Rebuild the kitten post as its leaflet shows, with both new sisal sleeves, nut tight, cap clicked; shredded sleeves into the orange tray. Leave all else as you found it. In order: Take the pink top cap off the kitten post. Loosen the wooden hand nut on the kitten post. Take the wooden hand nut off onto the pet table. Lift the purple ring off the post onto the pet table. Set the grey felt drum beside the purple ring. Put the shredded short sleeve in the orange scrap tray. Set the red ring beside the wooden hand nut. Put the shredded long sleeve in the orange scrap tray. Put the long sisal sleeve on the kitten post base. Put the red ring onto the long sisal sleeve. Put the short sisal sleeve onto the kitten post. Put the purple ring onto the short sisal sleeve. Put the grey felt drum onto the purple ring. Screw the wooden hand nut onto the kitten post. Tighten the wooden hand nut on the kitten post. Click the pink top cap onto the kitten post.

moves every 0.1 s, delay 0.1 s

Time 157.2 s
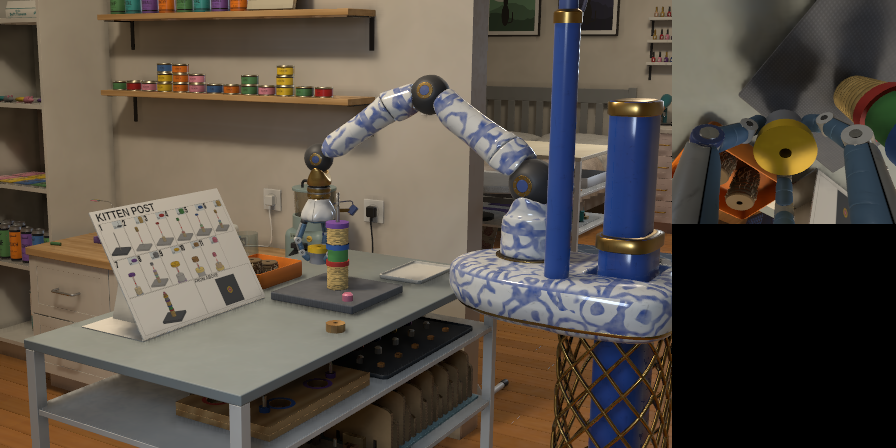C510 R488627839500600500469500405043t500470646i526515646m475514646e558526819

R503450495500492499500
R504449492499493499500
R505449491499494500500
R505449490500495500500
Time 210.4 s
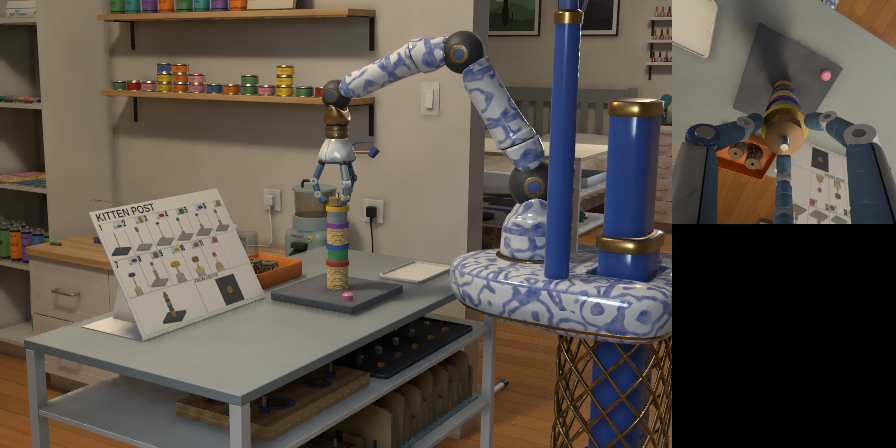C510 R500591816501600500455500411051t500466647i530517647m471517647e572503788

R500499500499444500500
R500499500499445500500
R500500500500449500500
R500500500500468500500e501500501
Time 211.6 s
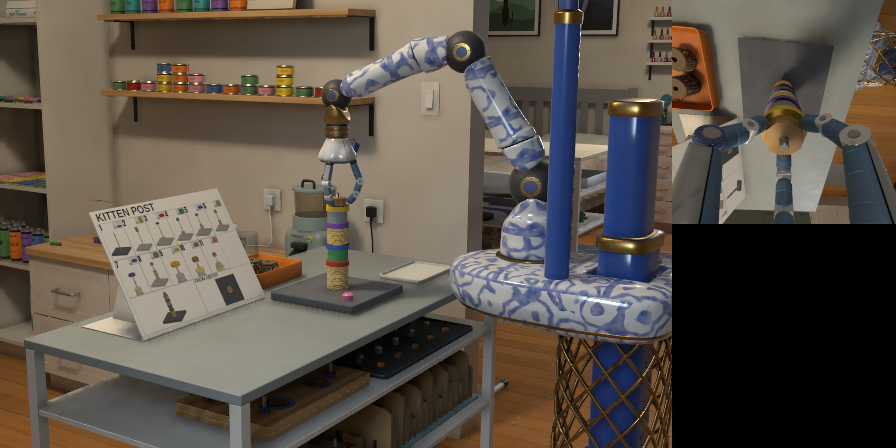C510 R500591816501600500549500413039t500474647i524514648m475514647e573503791

R500501500500546500500t500509495i487493493m513493493
R500501500500556500500t500519490i476486485m524486486
R500501500501557500500t500526487i468483479m531481480
R500500500501557500500t500524488i468484480m530482482
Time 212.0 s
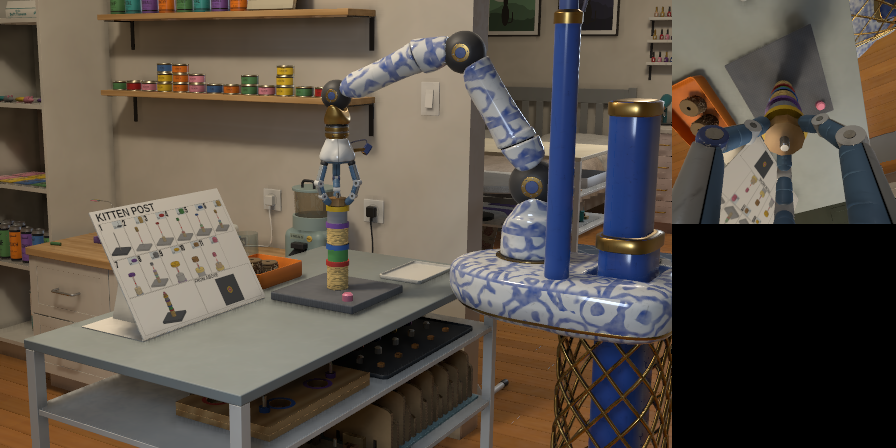C510 R500591816501600500495500400037t500475646i523512647m476514646e572503789

R500499500501557500500
R500499500501557500500e496501489
R499500500501557500500m529482482
R499500500501557500500
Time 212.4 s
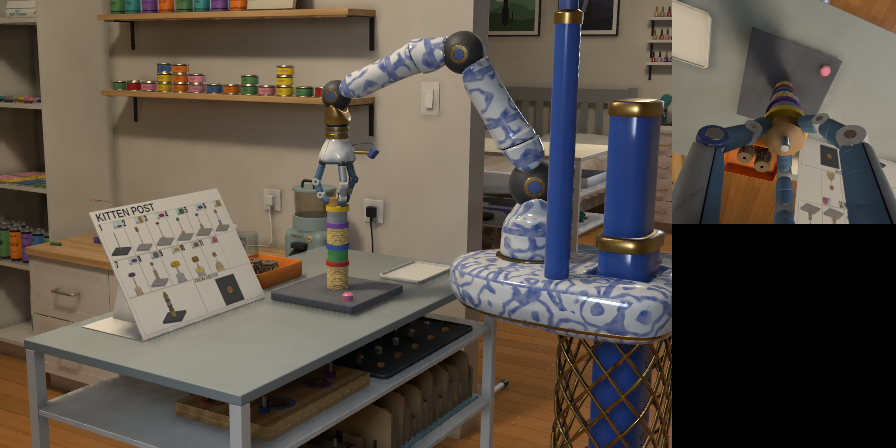C510 R500592816501600500422501438035t500476646i523512646m477514646e571503786

R500500501500557500500
R500500501501556500500
R500500501501557500500i468486481
R500500501501557500500
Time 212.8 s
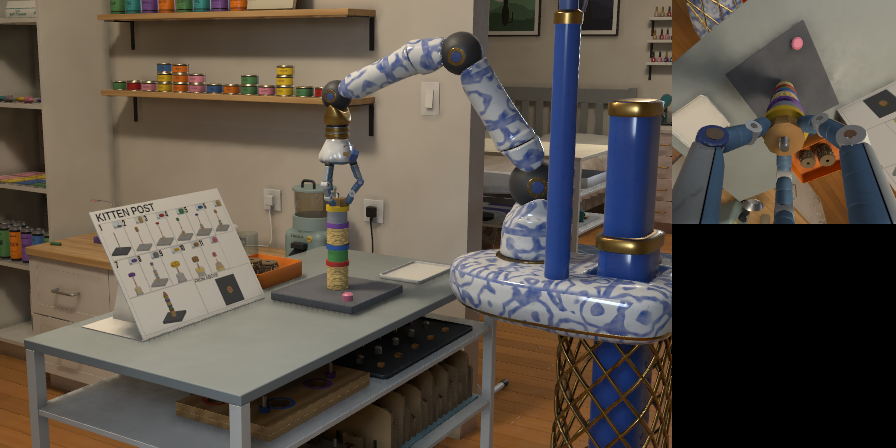C510 R500592816501600500404501528035t500475646i523512646m477514646e569504781

R500500501501557500500e494503488
R500500501501557500500
R500500501501557499500
R501500502501557499500
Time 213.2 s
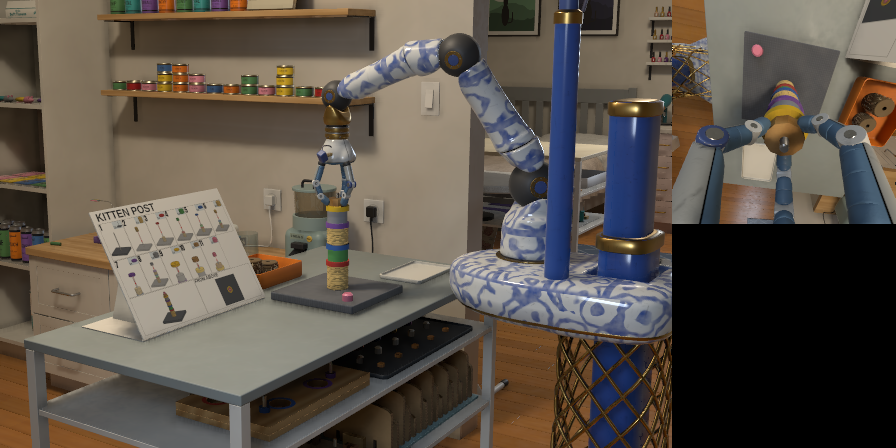C510 R500592816500600500450500586035t500475646i523512646m477514646e568504778

R501500501501555500500
R501500501501542500500
R501500501500528499500i467488481m527480482
R500500501500522499500i465490481m526479483
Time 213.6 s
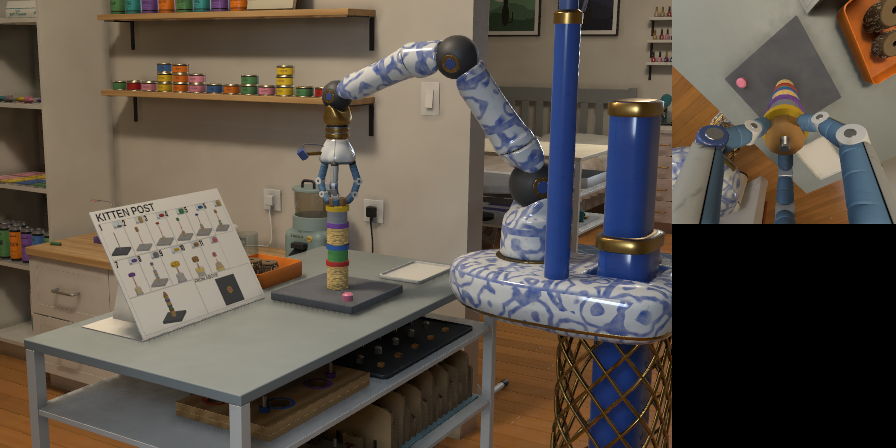C510 R500592816500600500527500596035t500475646i525510646m479515646e566506774

R500500501500520500500
R501500501501516500500
R501500502500511499500i464492481m525477483
R500500500500498500500
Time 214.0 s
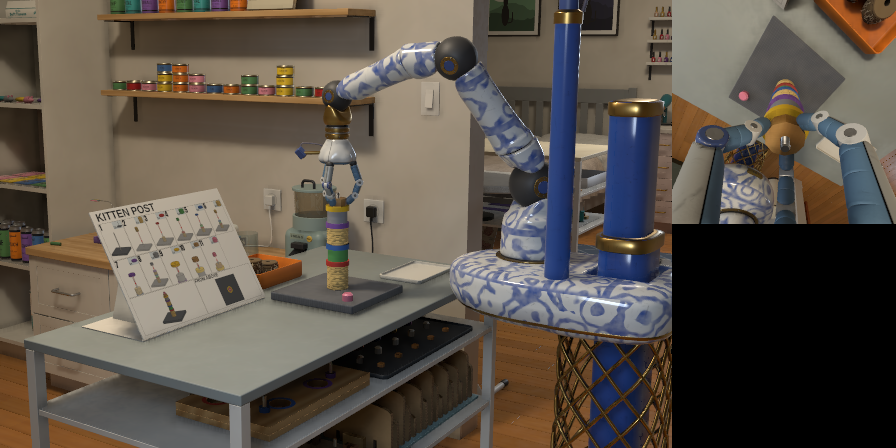C510 R500592816500600500550500587036t500475646i525509646m479516646e565506773

Ri463493481m524476483
hold
hold
hold
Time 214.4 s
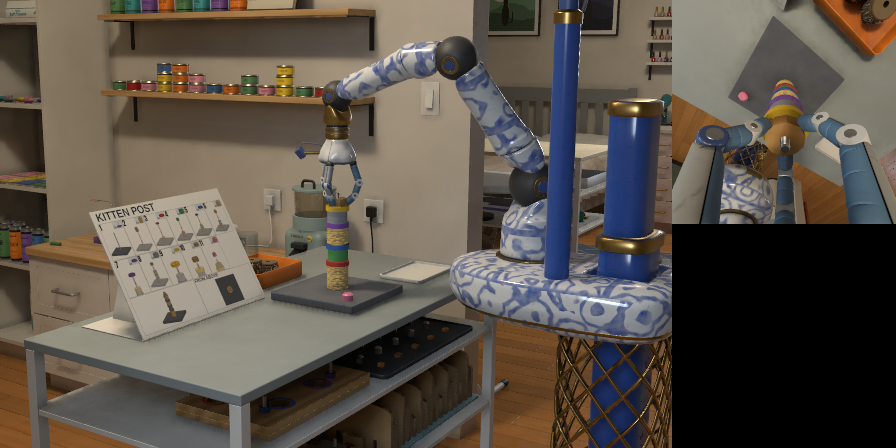C510 R500592816500600500546500589035t500476646i524511646m478515646e566506773

Rt500517493i473493488m520484489
R501500501499502500500t500505499i492498498m506495498
R501500501499503500500t500499500i501500500m499500500
R500500500500503500500t500499500i501501500m499500500
R500500500500503500500t500499499i501502500m498501500
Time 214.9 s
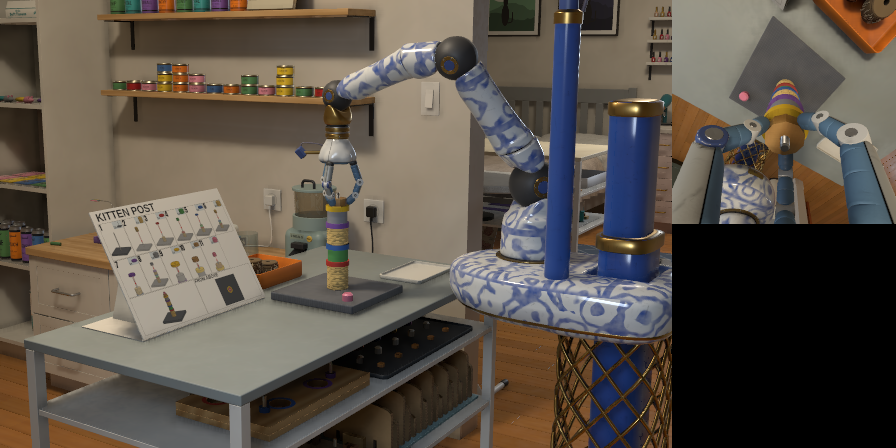C510 R500591816500600500548500588039t500473647i526510647m477516647e566506773

R500499500500503500500t500499500m498501500
R500491500t500499500i500502500
R500481498500500500500t500499500
R495476489500496500500
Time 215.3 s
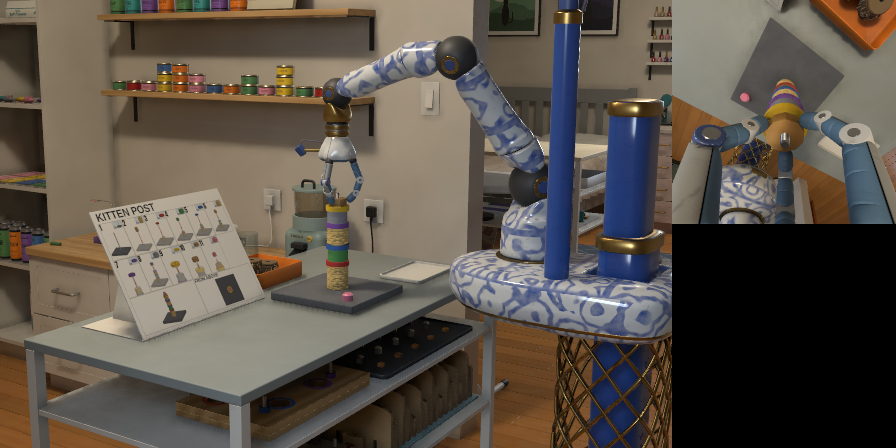C510 R500587815500600500550500586043t500472646i527513647m475517647e567505773

R490478477500492500500m500499500
R485494462500486500500t500499500i500501500
R484512454500482500500t500499500i499502500m499499500
R490531459500480500500m499499500
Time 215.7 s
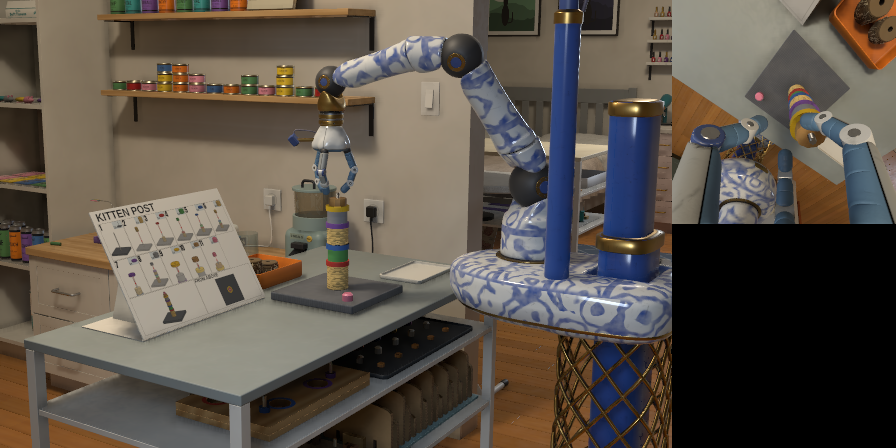C510 R495584803500600500536500593043t500471646i527513647m475516647e568505771

R500545469499479500500t500499500
R509553479499480500500
R514555486500482500500
R517556491500483501500
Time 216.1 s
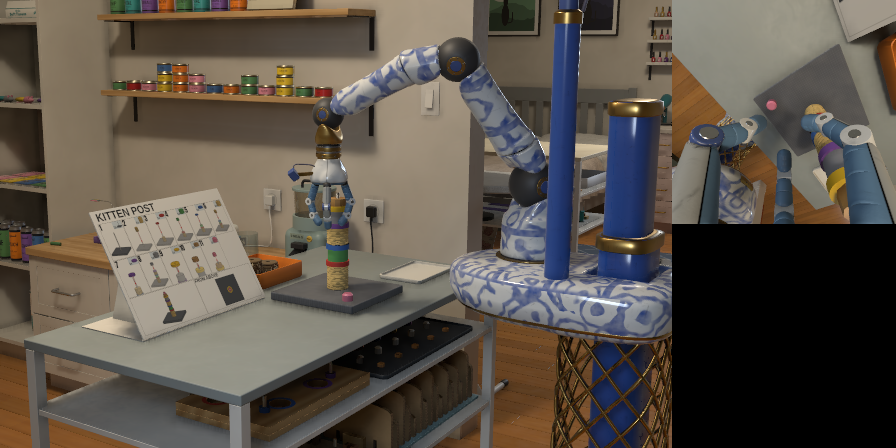C510 R497607790501600500504500600044t500470646i526515647m474515647e565507766

R518556494499484501500e489508498
R517551496499486501500
R515545496500488500500
R511533497500491500500
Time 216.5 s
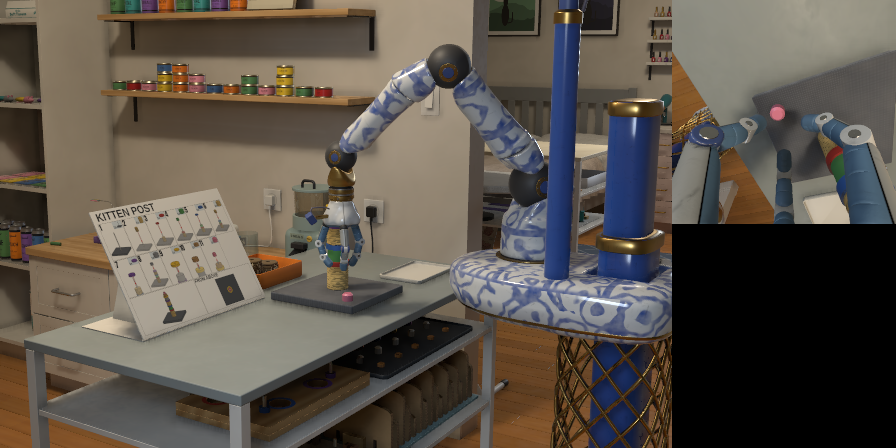C510 R504629788500600500482500598044t500470646i526515647m474515647e559511766

R508522498500494501500
R504511499499497501500
hold
R500500501500500500500
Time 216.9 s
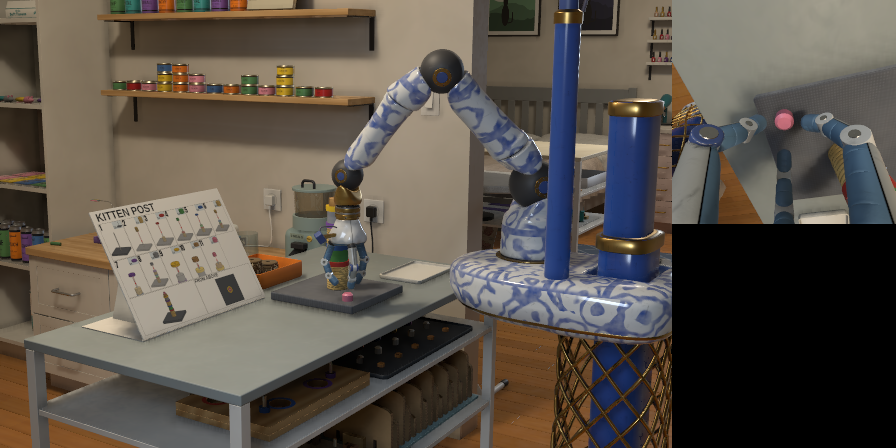C510 R506636788500600499477501597044t500470646i526515647m474515647e557513767

hold
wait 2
R500508500i498499500m501499500
R499516499t500506498i491495497m508495497
R499519499t500502500i497499500m502499500
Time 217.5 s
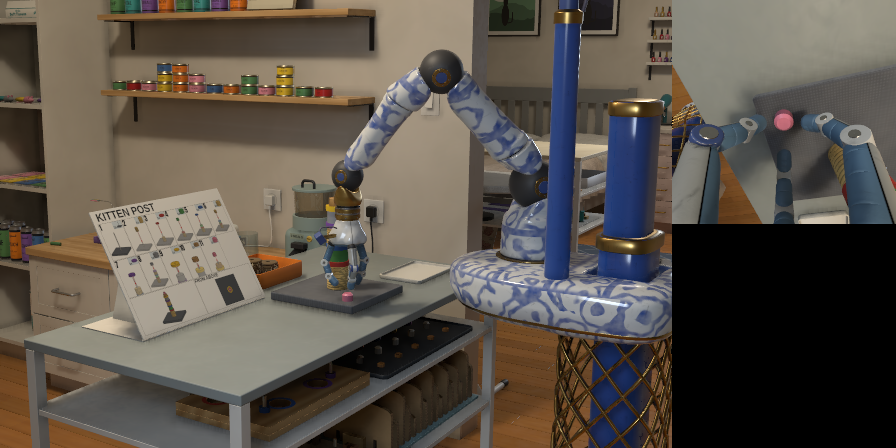C510 R506638788500600499477501597043t500470646i525514647m474515647e555515767

R500517499t500504499i494497498m506497498
R500510500t500511497i487492494m513492495
Rt500501500i499499500m501499500
Rt500498502i505503502m496502502
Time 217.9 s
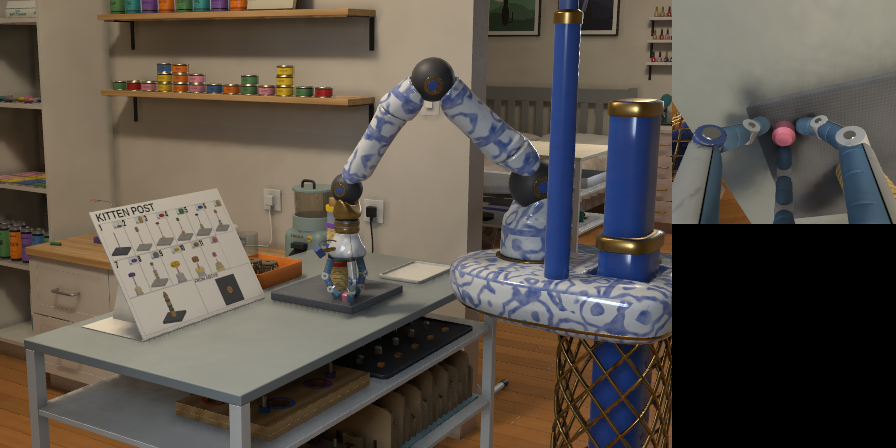C510 R506644788500600499477501597029t500476645i518511645m481511645e552517767

Rt500495502i509505503m492504503
Ri506503502m495503502
Rt500502500i498499501m501499501
Rt500505500m504498500
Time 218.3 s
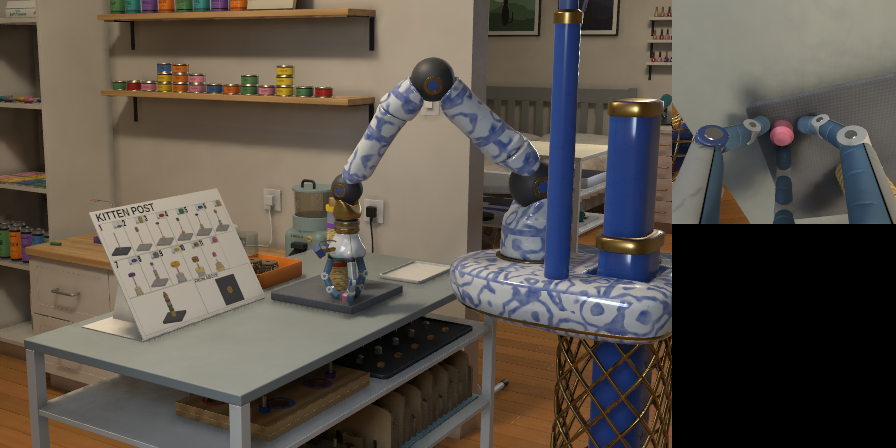C510 R506644788500600499477501597037t500473647i523513647m477513647e552517767

R500500500500501500500i495498500m505497500
R500500500500502500500t500505500i495497500m505497500
R500501500500502500500t500505500i495497500m505498500
R500501500500502500500t500505500i495497500m505497500
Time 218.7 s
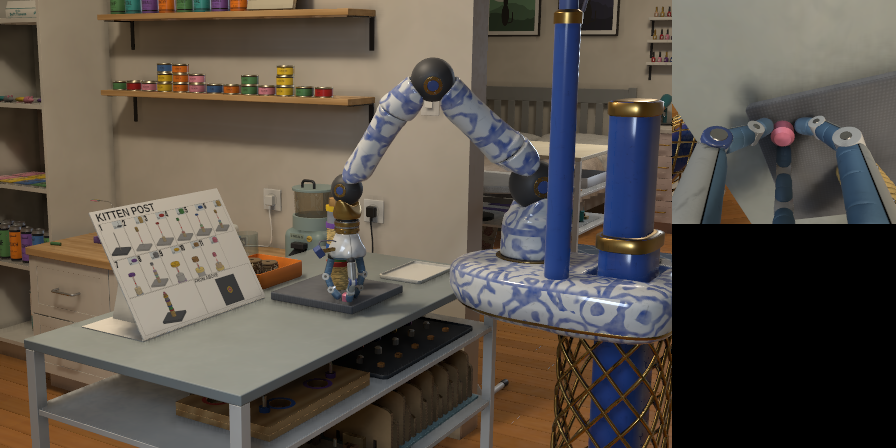C510 R506644788500600499478501598025t500479647i518510647m482510647e552517767

R500499500500502500500t500500499i497498500m501500500
R501493500t500507496i489494494m511494494
R501485500t500515492i480488487m520488487
R500475501500501500500t500522489i473485481m527484481
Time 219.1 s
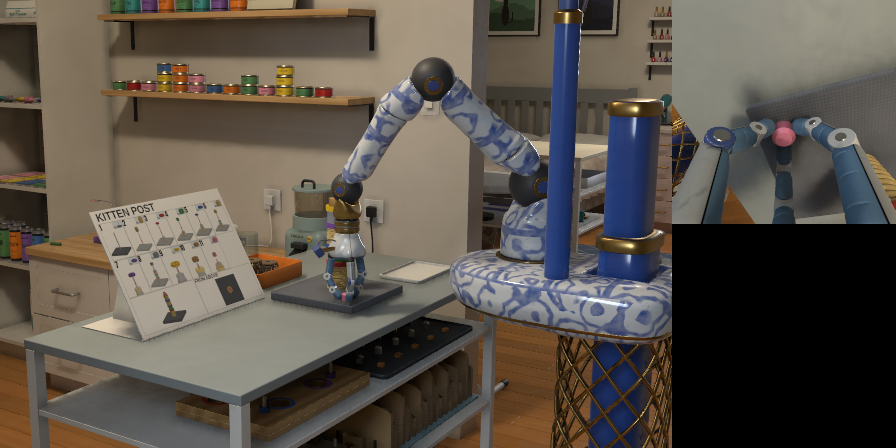C510 R506643788500600499480501598022t500481646i516509648m483510647e553517767

R499466502
R499459505500501500500i475487483m526486483
R499456508500502499500t500520490
R498454512500504499500i475486483m526485483
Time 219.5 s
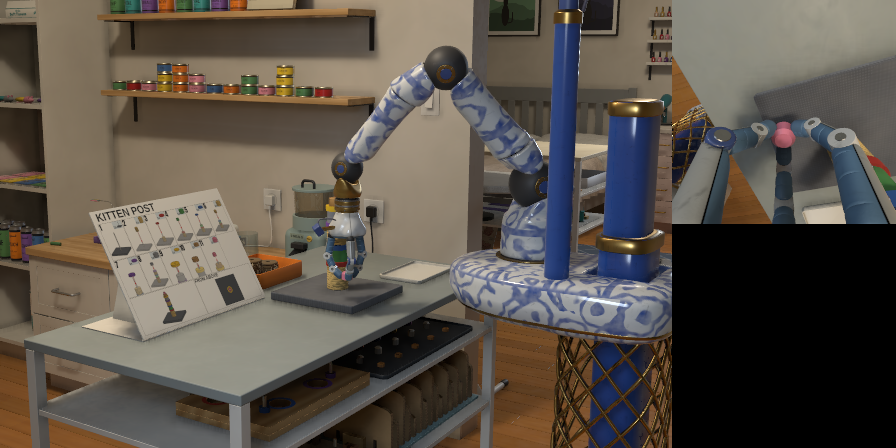C510 R505626789499600499482501598019t500482646i515508646m484509646e563508767

R497453515501505499500
R497452516501505499500
R496452515500505499500
R497452515500505500500
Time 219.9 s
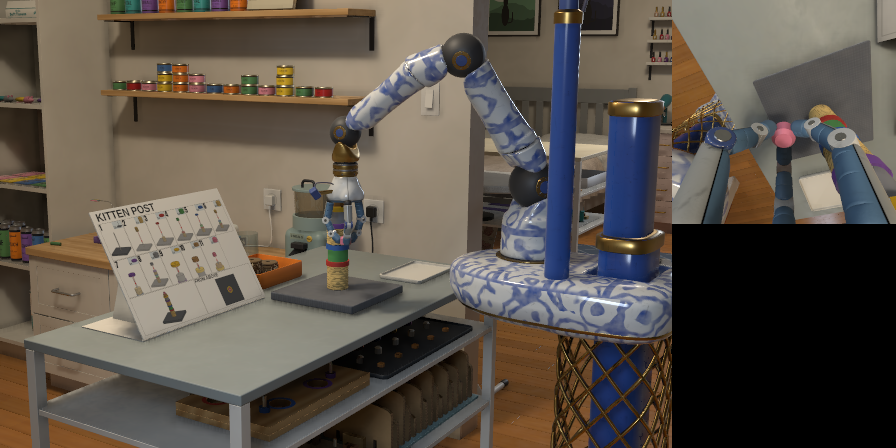C510 R504606795500600500489500599019t500482646i515508646m484509646e572503770

R497452516501505500500
R497453517501504499500e506497503
R495457520500504499500
R494471526500503499500
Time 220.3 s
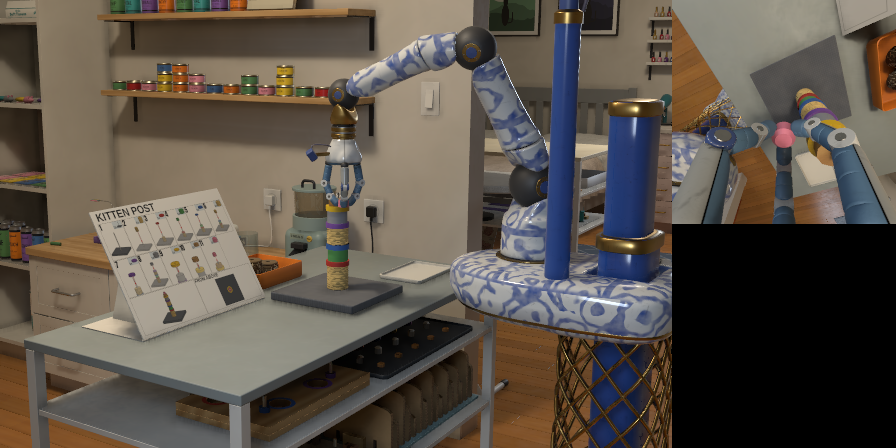C510 R503585802500600500496500600019t500482646i515508646m484509646e576500772

R494484532500502499500
R494495529
R495501521
R497501511
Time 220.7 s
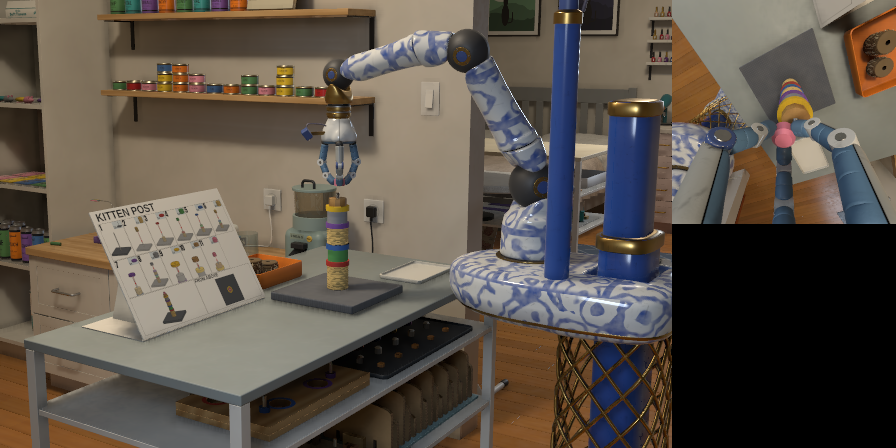C510 R501579813501600500498500600019t500482646i515508646m484509646e571502775

R499501504i475487483m525484483
hold
R501500500
hold
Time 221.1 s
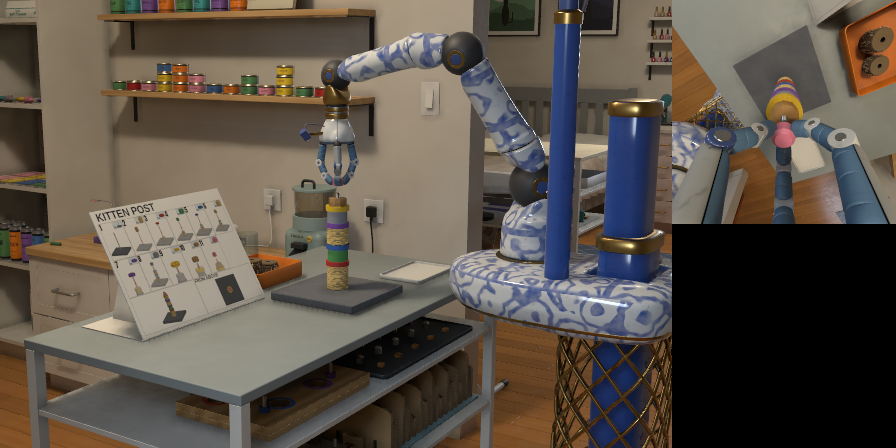C510 R500579816501600500498500600019t500482646i515508646m484509646e570503776

R500503500
R499507500500501501500
R499508500
R500507500
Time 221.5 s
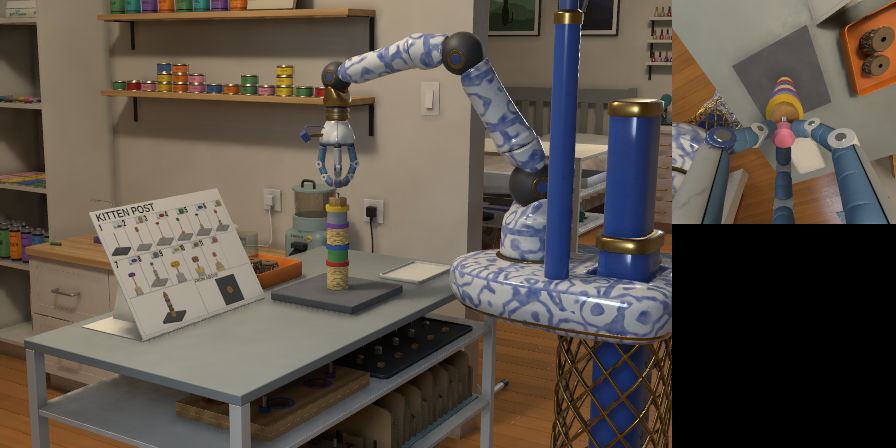C510 R500581816500600500499500600019t500482646i515508646m484509646e569503776

hold
hold
hold
R500500500
R500502500
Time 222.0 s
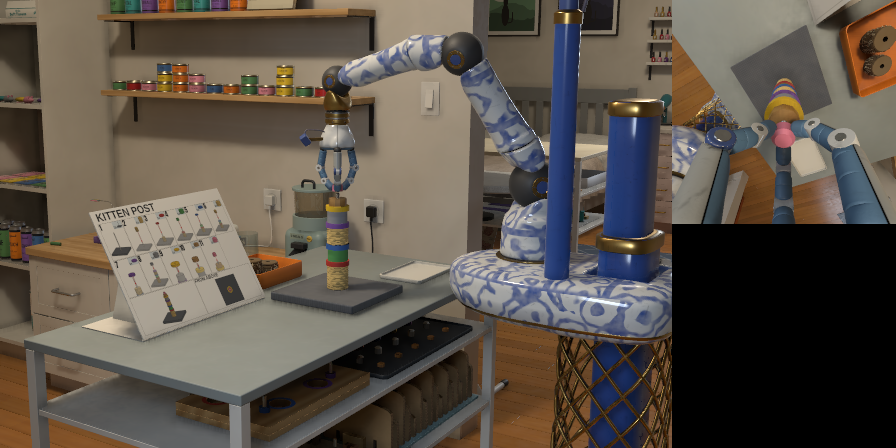C510 R500583816500600500499500600019t500482646i515508646m484509646e569504776

R500505501
R500506501
R500505500
R501505500
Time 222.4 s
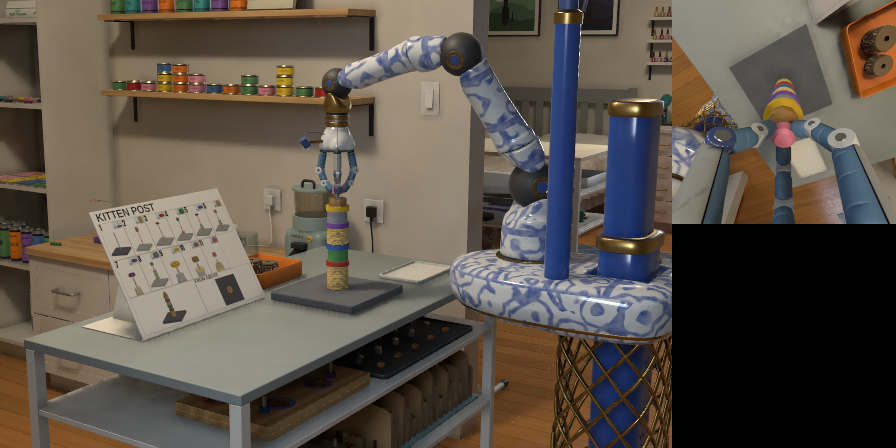C510 R500585816500600500499500600019t500482646i514508646m484509646e569504776

R500505500
R500504500
R500505500
R500506500
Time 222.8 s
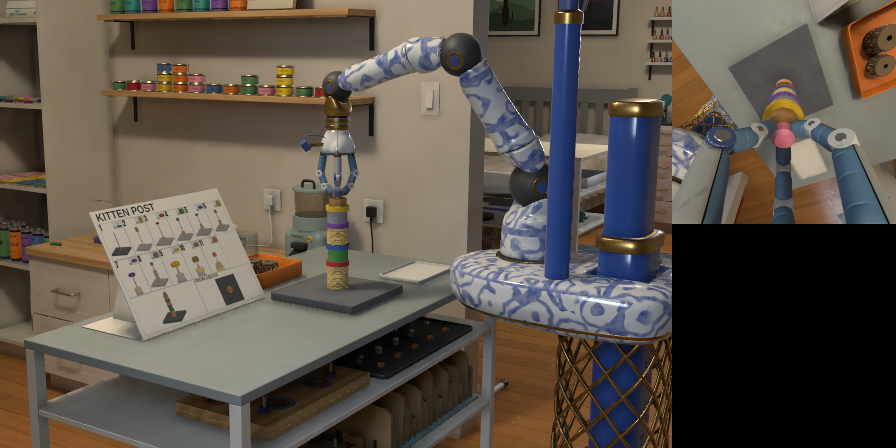C510 R500586816499600500499500600019t500482646i514508646m484509646e568504776

R500507500
hold
Rt500520489i477487485
hold
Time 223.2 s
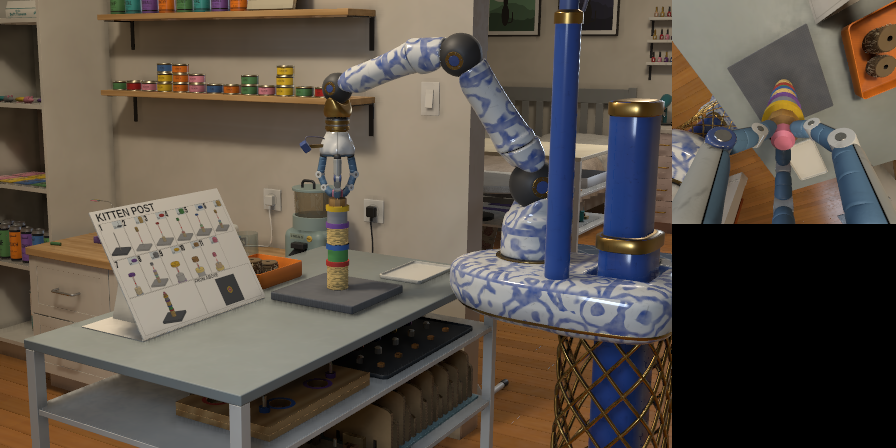C510 R500587816499600500499500600018t500483646i514508645m484508646e568504776

hold
R500503500
R500501500
R501499500
R501497500
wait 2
R500498500
hold
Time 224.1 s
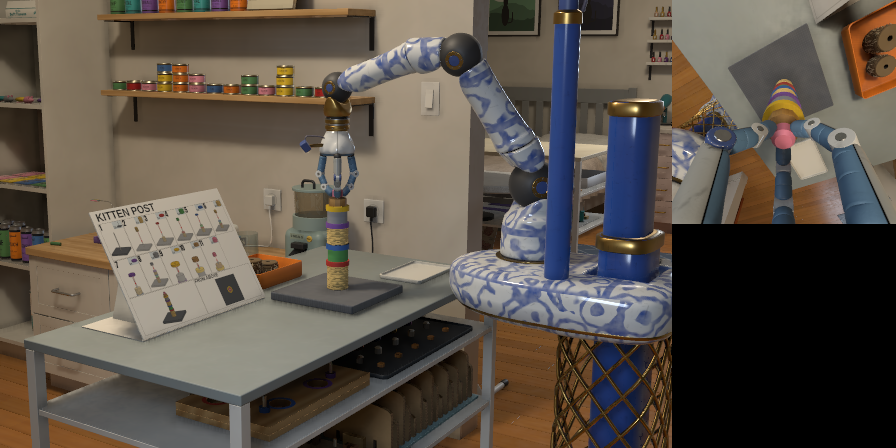C510 R500587816500600500499500600019t500483646i514508645m483509646e568504776

hold
R500500500
hold
Rt499520489i477488485m527485482
hold
Rt500512494i485493492m517490490
R500498500500501500500t500502499i497498499m503498499
Rt500499500i501500500m499500500
R501499500500502500500t500499500i501500500m499500500
R501500500500502500500t500499500i501501500m499501500
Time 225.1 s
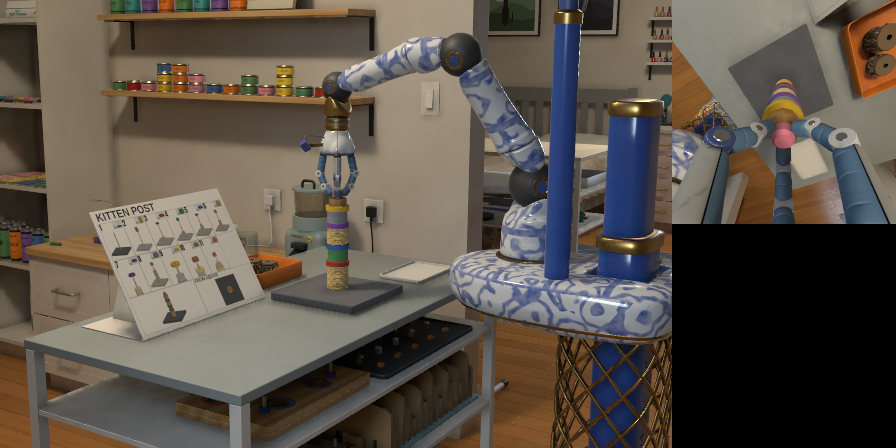C510 R500586816499600500500500600022t500481646i515509646m482509647e568504776

R500500500500502500500t500498499i501501499m498501499
R500497500t500492500i507504500m494504500
R500490500500501500500t500486500i513508500m489506500
R502481500t500483501i516510501m486509500
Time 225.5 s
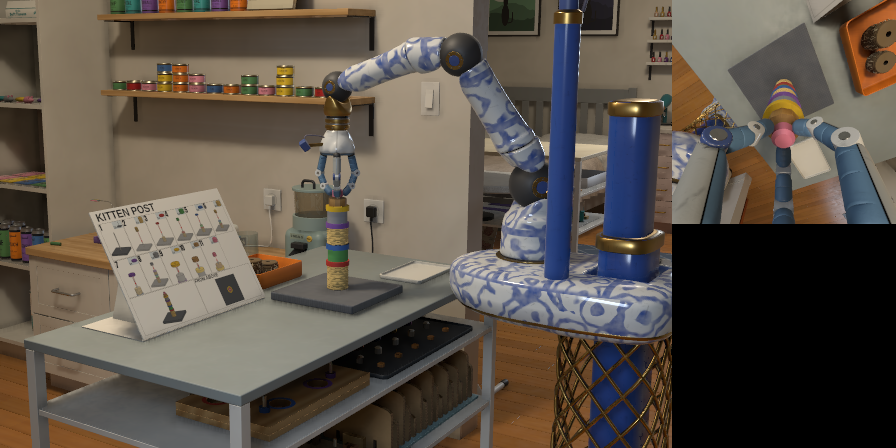C510 R500585816499600500503500600031t500476646i520511646m479512646e569504776

R506472498t500486500i514508500m488508500
R513471496t500492500i509505500m492505500
R523477492
R531485489m498501500
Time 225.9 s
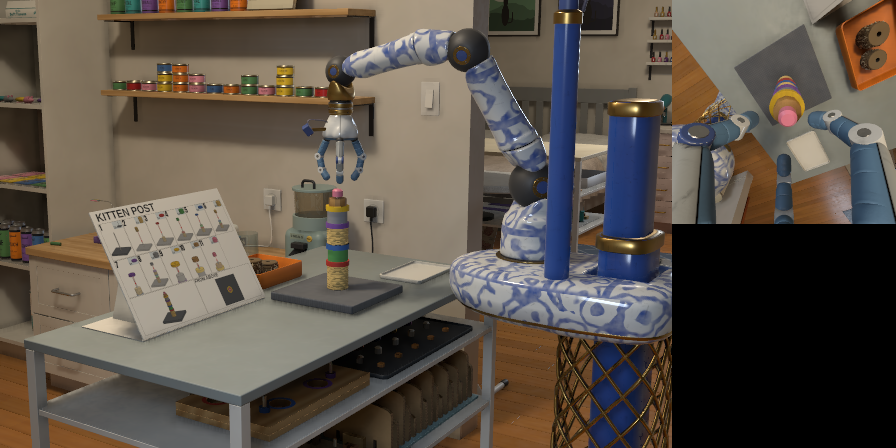C510 R503576815499600500503500600063t500460646i534519646m466520647e574501776

R536490488
R536493488
R535494488
R532494489
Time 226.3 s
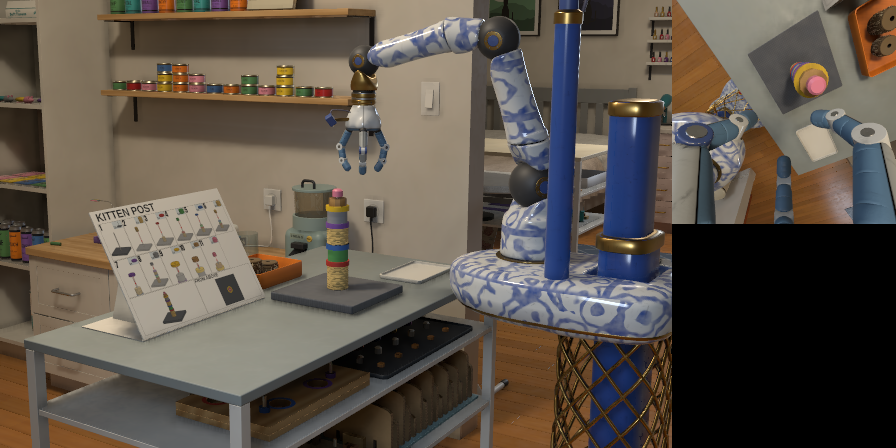C510 R519570810499600500503500600066t500459646i536520646m464520647e596493778

R525496492
R516497495
hold
R502500499
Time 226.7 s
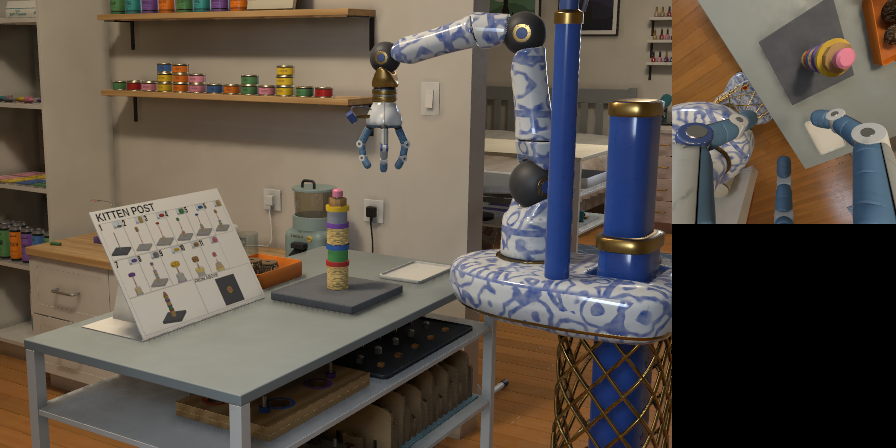C510 R528569807499600500503500600066t500459646i536520646m464520647e605492781

hold
hold
hold
hold
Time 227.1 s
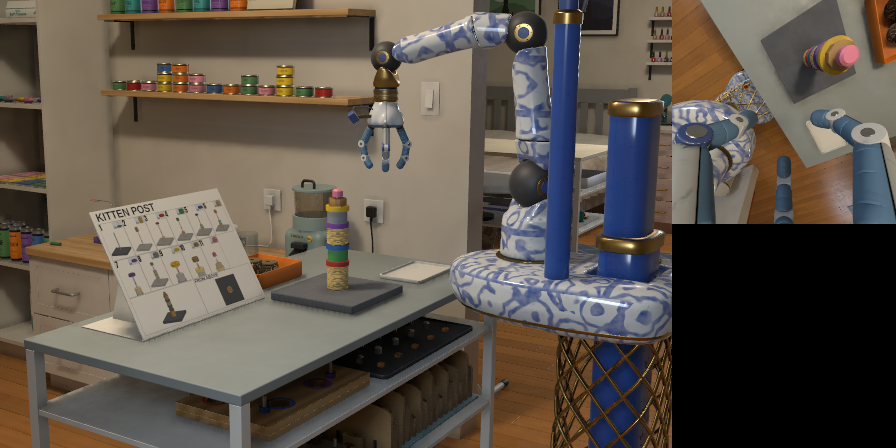C510 R528569806499600500503500600066t500459646i536520646m464520647e605492781

hold
hold
hold
hold
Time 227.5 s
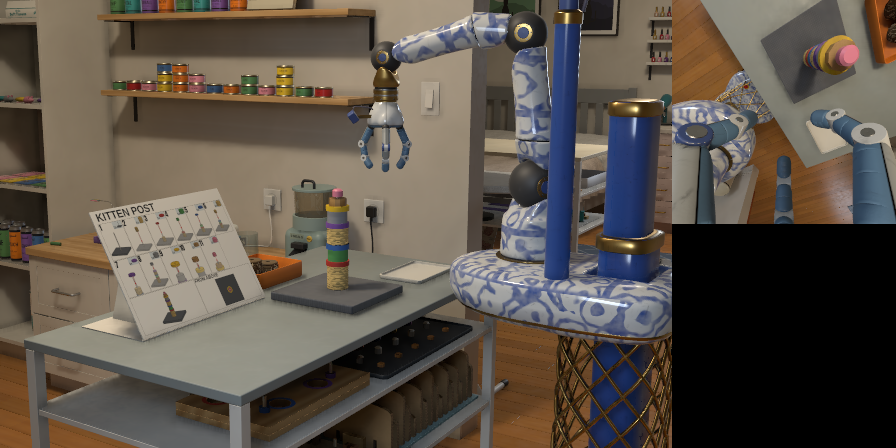C510 R528569806499600500503500600066t500459646i536520646m464520647e605492781

done
